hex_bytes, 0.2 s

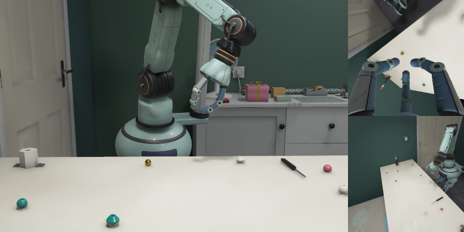R 70 176 1052, -48 87 -1, 36 19 -92, 27, tips 0 -25 145, 17 10 144, -17 10 144. Base. Camera 349, 0 19 98, 100 1 0

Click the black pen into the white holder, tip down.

9EE9507B97B8922C15BC58007DE81584D8288217B082B826800800800
